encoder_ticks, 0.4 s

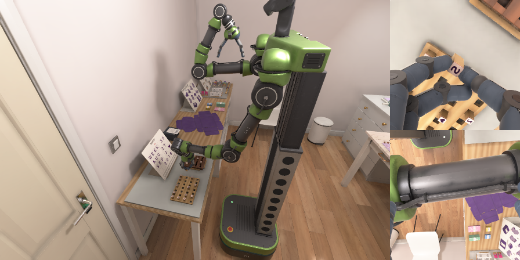R joints -2 78 129 -1 113 1, 266 -213 1587, 0 0 -100, 100 0 0, 126, tips 0 -75 146, 12 74 147, -12 74 147. L joints -10 13 74 23 -112 39, 501 106 889, 12 -1 -99, -89 -44 -10, 0, tips 0 12 145, 12 -11 146, -12 10 129. Torso joints 790. Base. Camera 211 986 1831, 20 -81 -56, -98 -22 -3
2027,2933,3519,2034,3333,2059,126,0,-75,146,12,74,147,-12,74,147,1932,2199,2886,2315,771,2493,0,0,12,145,12,-11,146,-12,10,129,790,0,0,2048

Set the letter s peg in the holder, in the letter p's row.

2028,2933,3520,2034,3332,2058,126,0,-75,146,12,74,147,-12,74,147,1753,2245,2811,2401,849,2682,0,0,4,142,12,-5,143,-12,12,128,790,0,0,2048
